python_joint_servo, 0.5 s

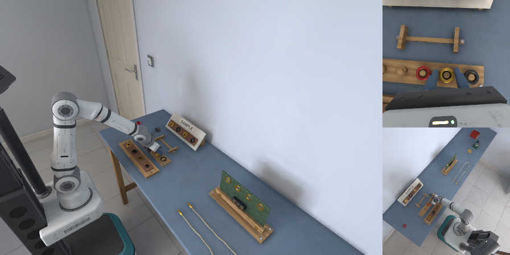R joints 12 9 125 29 21 134, 550 -64 29, 47 8 -88, 16 -99 0, 41. Torso joints 318. Base. Camera 80 -942 883, 53 64 -56, 78 -63 2
arm.servo_j([0.207, 0.160, 2.183, 0.501, 0.369, 2.340])
arm.gripper.move(0.041)
torso.move(0.318)
base.move(0.000, 0.000, 0.000)

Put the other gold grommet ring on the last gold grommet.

arm.servo_j([0.209, 0.134, 2.174, 0.462, 0.401, 2.381])
arm.gripper.move(0.000)
